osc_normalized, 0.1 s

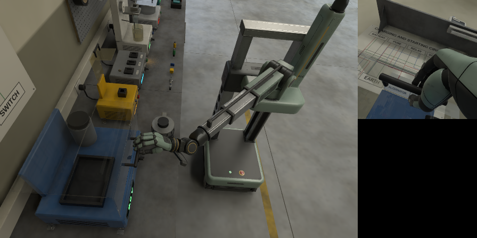R 602 -701 1160, 33 -92 -20, 0 -22 98, 18, tips 16 32 123, 21 63 125, 4 66 125, -12 66 122. Camera 1063 -581 1922, -64 4 -77, -4 100 8

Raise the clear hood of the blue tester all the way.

[0.000, 0.000, 0.000, 0.000, 0.000, 0.000, 0.58, -0.004, -0.013, 0.001, 0.000, -0.012, -0.001, 0.000, -0.011, -0.001, 0.000, -0.008, 0.000]
